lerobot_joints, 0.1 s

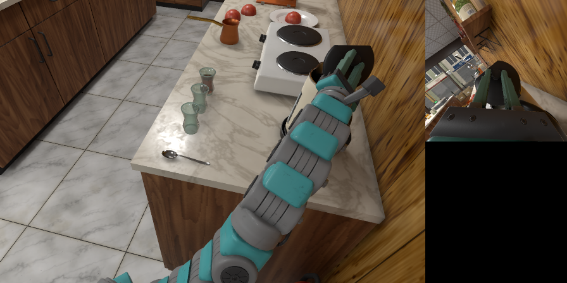R joints -23 -16 20 8 -109 17 -151, 20 -700 1192, 43 -89 12, -64 -40 -66, 24. Torso joints 213. Camera -268 -149 1489, 57 -38 -72, -52 -85 4
{"j1.pos": -22.8, "j2.pos": -16.1, "j3.pos": 20.2, "j4.pos": 7.8, "j5.pos": -108.6, "j6.pos": 16.7, "j7.pos": -151.2, "grip.pos": 30, "t1.pos": 213.2}

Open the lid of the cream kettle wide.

{"j1.pos": -24.1, "j2.pos": -17.6, "j3.pos": 19.5, "j4.pos": 8.6, "j5.pos": -106.5, "j6.pos": 17.1, "j7.pos": -150.1, "grip.pos": 27, "t1.pos": 213.0}
